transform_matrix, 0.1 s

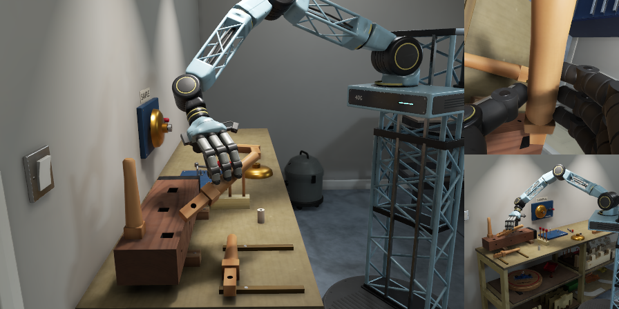R 856 149 1085, -1 70 -71, 17 71 69, 30, tips 0 -27 176, 30 22 177, 0 27 178, -30 26 178. Camera 1332 1042 1411, -47 -84 -25, -87 50 -2
matrix: -0.986 0.168 -0.012 0.856 0.112 0.705 0.700 0.149 0.126 0.689 -0.714 1.085; gripper: 0.030; thumb: 0.000 -0.027 0.176; index: 0.030 0.022 0.177; middle: 0.000 0.027 0.178; ring: -0.030 0.026 0.178

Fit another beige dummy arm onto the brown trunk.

matrix: -0.925 0.380 0.022 0.877 0.260 0.588 0.766 0.124 0.278 0.714 -0.643 1.101; gripper: 0.015; thumb: 0.000 0.003 0.163; index: 0.030 0.008 0.172; middle: 0.000 0.008 0.172; ring: -0.030 0.007 0.172
